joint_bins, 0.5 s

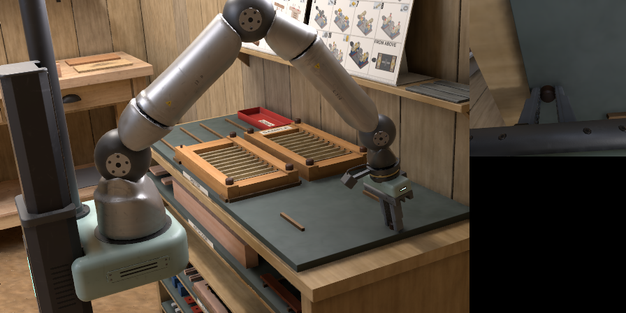R joints 25 41 4 101 3 27 -25, 577 -194 33, 20 0 -98, 0 100 0, 20. Torso joints 480. Base. Camera -213 -1183 640, 37 87 -33, 91 -41 -8

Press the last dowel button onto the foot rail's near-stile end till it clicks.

125 112 127 131 128 140 131 0 128 128 128 128
